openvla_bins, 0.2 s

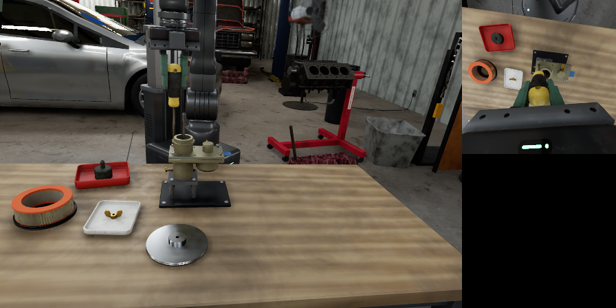R -136 -173 756, -7 92 39, 94 -7 34, 32. Base. Camera 439, 7 -92 -39

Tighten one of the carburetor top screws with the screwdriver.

128 123 125 128 121 127 51 128 128 128
